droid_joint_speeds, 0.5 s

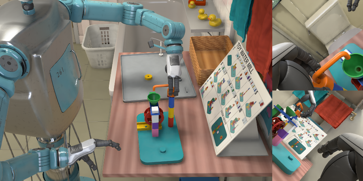R joints 46 73 -118 130 -79 -59 125, 310 -206 98, 60 30 -74, 66 34 67, 96, tips 15 -12 123, 21 106 124, 4 106 125. L joints 78 31 -74 85 93 -63 -28, 511 69 207, -1 0 -100, -24 97 0, 26, tips 15 -26 124, 21 -67 125, 4 -68 125. Torso joints 398. Base. Camera 578 -925 930, -16 79 -59, 98 18 -4

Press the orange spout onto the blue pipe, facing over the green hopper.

[0.00, 0.00, 0.00, 0.00, 0.00, 0.00, 0.00, 0.00, 0.000, 0.000, 0.000, 0.000, 0.000, 0.000, 0.000, 0.000, 0.000, -0.04, -0.01, -0.01, -0.02, -0.02, 0.03, -0.02, 0.88, 0.000, 0.000, 0.000, 0.000, 0.000, 0.000, 0.000, 0.000, 0.000, 0.000, 0.000, 0.000, 0.000]
